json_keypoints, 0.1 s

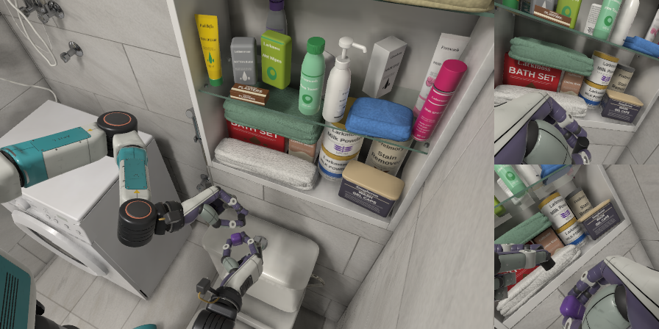R 509 33 1026, -1 95 -30, 100 0 -3, 20, tips 14 32 122, 24 67 122, 6 69 123, -8 29 64, -17 31 57. L 529 44 1112, 69 -46 -56, -58 -81 -4, 10, tips 15 -34 121, 23 -60 122, 6 -58 123, -8 -29 64, -17 -31 56. Camera 465 -319 1755, 16 61 -78, 94 -32 -6
{"right": {"points": [510.2, -81.7, 1062.7, 488.9, 32.7, 1027.0, 529.4, 32.7, 1025.9], "thumb": [14.3, 32.3, 121.7], "index": [23.5, 66.9, 122.4], "middle": [5.9, 68.7, 122.7], "ring": [-7.7, 29.2, 64.1], "little": [-17.2, 30.8, 56.7]}, "left": {"points": [446.1, 99.8, 1178.9, 519.8, 31.9, 1111.2, 537.4, 56.4, 1112.4], "thumb": [15.3, -34.0, 121.4], "index": [23.0, -60.2, 122.4], "middle": [5.7, -58.3, 123.1], "ring": [-8.2, -28.6, 64.2], "little": [-17.1, -30.9, 56.3]}}

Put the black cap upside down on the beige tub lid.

{"right": {"points": [511.9, -84.3, 1061.9, 497.7, 29.9, 1025.7, 523.3, 30.0, 1024.8], "thumb": [18.6, 60.4, 108.6], "index": [21.4, 52.8, 118.5], "middle": [5.7, 54.3, 117.4], "ring": [-8.0, 28.6, 63.7], "little": [-16.4, 31.0, 58.0]}, "left": {"points": [489.5, 97.2, 1193.2, 568.4, 36.2, 1125.6, 579.7, 52.6, 1126.9], "thumb": [15.9, -47.1, 116.9], "index": [22.4, -55.6, 121.6], "middle": [5.3, -48.4, 118.5], "ring": [-8.7, -28.9, 62.9], "little": [-16.2, -30.5, 57.6]}}
